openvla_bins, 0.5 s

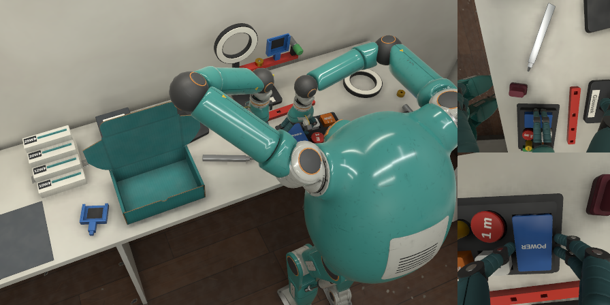R 240 -66 1621, 0 60 80, -95 25 -18, 61, tips 0 -38 145, 12 40 146, -12 40 146. L 91 -68 1495, -1 58 82, -28 -78 55, 126, tips 0 102 126, 12 -101 129, -12 -102 129. Base. Camera 1307, 0 -59 -81

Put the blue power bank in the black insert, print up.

130 125 125 128 128 124 137 128 126 128 128 128 128 128 127 127 128 128 128 128 128 128 255 128 128 128 128 128 128 128 128 128 128 128 128
